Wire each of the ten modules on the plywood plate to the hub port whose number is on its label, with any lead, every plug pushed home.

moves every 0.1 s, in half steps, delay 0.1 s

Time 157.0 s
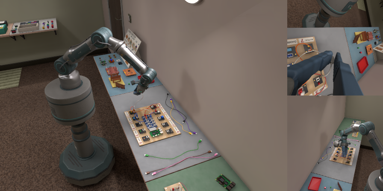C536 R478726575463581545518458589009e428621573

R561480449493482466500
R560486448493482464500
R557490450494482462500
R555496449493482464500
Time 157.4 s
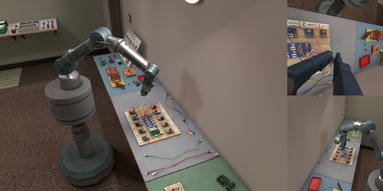C536 R491723565479590538496461592009e427620571

R553500450493482464500
R553508450491482463500
R548516451491482463500
R546526452493482464500
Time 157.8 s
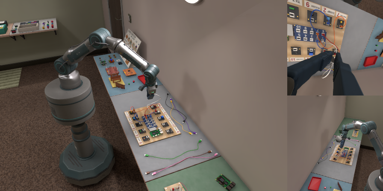C536 R503724555497595532476468592009e426620568

R542536455493482464500
R540550456493482464500
R534564461493482464500
R527576469494484466500
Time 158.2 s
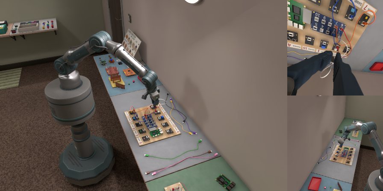C536 R512733546516594529457480588009e427623564

R518580477494486473500
R510572489494490479500
R504560495497494484500
R501542498498496489500
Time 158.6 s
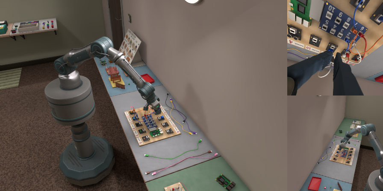C536 R516748541529591528447492584009e429631559

R499526497
R498512499
hold
hold
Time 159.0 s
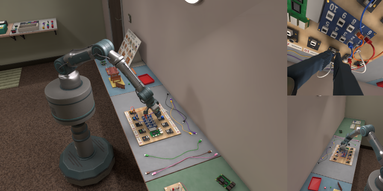C536 R516753541532591528445494584009e430634558

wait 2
R497508501501500498500
R497518501501500496500
R496520501
R498514499
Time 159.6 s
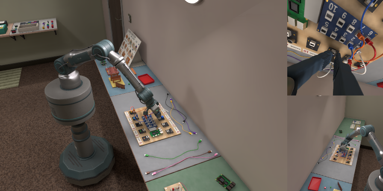C536 R516755541533590528446494584009e431635557

R497510501
R497508501
R496504499
R496502499
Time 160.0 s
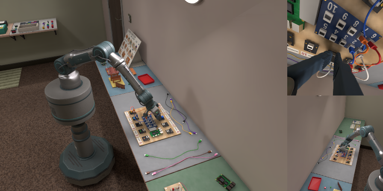C536 R516758541534590528446494584009e432637557

R497502501
R498504506500500500495
R499506504
R499510502
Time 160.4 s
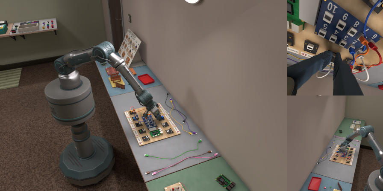C536 R516759541534590528446495584009e432637557

R499516502506500502500
R501518503508500503500
R500520500507500504500
R502518501
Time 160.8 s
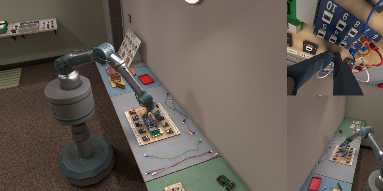C536 R516760541534589531445492583008e432640556

R500518500
hold
hold
R499508502
R497500501499502502510
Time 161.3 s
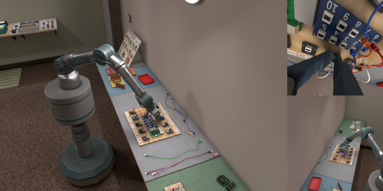C536 R516760541533589532445490583008e433641555

R497498503499502502508
hold
hold
R497496501
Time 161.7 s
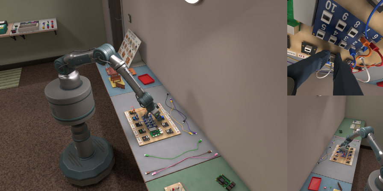C536 R516760541533589532446490583016e432640555

R494490500
R490480499
R485462495
R481448494498498499506
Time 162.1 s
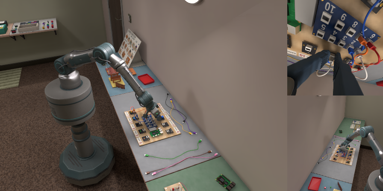C536 R515758541533589532446490583016e432639555

R484444492491492501500
R490446492484484505500
R498446493476478509500
R503446491473474510500
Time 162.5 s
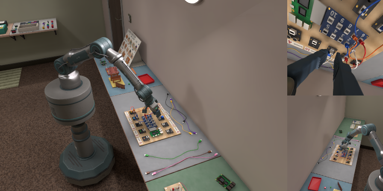C536 R513748540529592527440495580022e428631557

R506446487472472509500
R507450485472472509500
R509454486472474508500
R509458486472474509500
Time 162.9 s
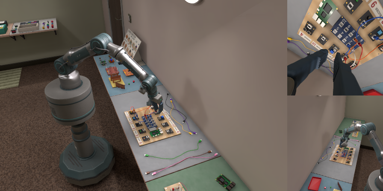C536 R515738537519597513426505567022e428626563

R509460486472472509500
R511460487472472509500
R511464485472472508500
R511466485470474507500
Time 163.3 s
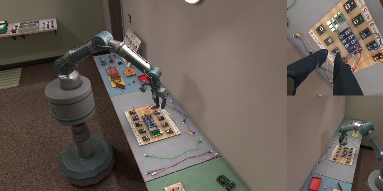C536 R517731534512599497414512550022e430625568

R510468484470474509500
R510470484472474509500
R510474484472472509500
R510476482472472508500
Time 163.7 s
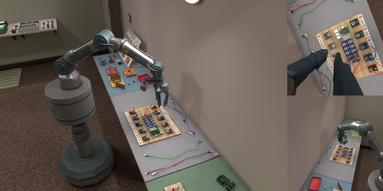C536 R520725531509598480406515531022e431625573

R510478484470472507500
R510478484470474509500
R510482484470474509500
R510484484472474509500
